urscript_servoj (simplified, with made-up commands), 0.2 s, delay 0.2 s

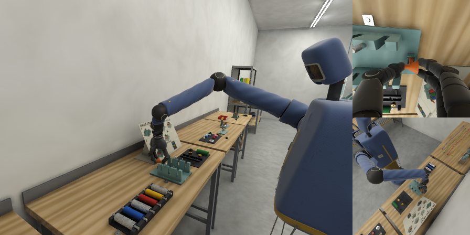R joints 112 -4 -124 79 -72 21 160, 834 99 929, 9 -23 -97, 99 16 5, 27, tips 0 -26 176, 15 24 178, -15 24 178. Torso joints 656. Base. Camera 124 909 1455, 58 -79 -21, -80 -60 5
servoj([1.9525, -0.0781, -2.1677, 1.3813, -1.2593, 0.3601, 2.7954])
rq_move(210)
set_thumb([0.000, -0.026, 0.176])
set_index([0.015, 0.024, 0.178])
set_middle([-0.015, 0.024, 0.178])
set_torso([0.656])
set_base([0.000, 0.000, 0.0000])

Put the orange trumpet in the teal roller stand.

servoj([1.9488, -0.0785, -2.1675, 1.3821, -1.2577, 0.3557, 2.7977])
rq_move(234)
set_thumb([0.000, -0.014, 0.172])
set_index([0.015, 0.016, 0.175])
set_middle([-0.015, 0.015, 0.175])
set_base([0.000, 0.000, -0.0003])
